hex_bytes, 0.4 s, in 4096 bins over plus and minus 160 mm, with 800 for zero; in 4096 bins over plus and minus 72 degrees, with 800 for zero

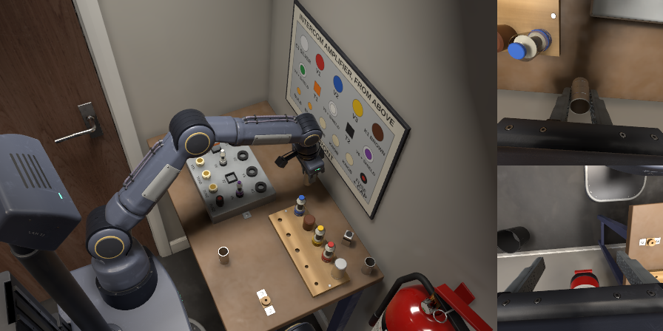R 87 1002 214, 0 100 1, -41 0 91, 110. L 180 1138 825, 13 99 6, -41 0 91, 27. Camera 1224, 0 80 60, 100 0 0

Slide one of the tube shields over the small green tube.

800800800800800800000A06B6B5E7800800800FFF
